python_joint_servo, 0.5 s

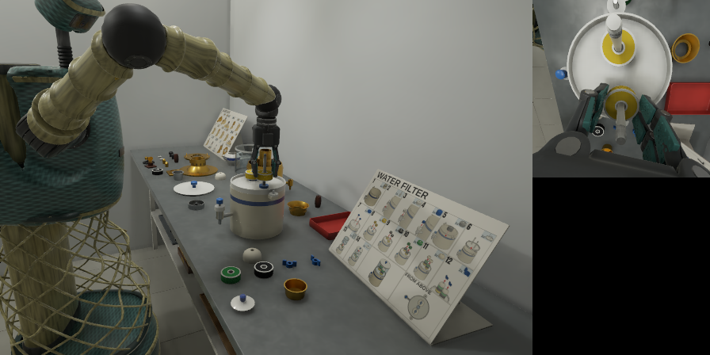R joints 130 41 50 109 -65 -71 -39, 704 -196 231, 0 0 -100, 100 4 0, 52. Torso joints 549. Base. Camera 568 -1281 557, 12 94 -31, 99 -12 4
arm.servo_j([2.268, 0.719, 0.868, 1.900, -1.136, -1.242, -0.688])
arm.gripper.move(0.052)
torso.move(0.549)
base.move(0.000, 0.000, 0.000)

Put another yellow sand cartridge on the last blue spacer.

arm.servo_j([2.243, 0.719, 0.854, 1.911, -1.163, -1.208, -0.675])
arm.gripper.move(0.042)
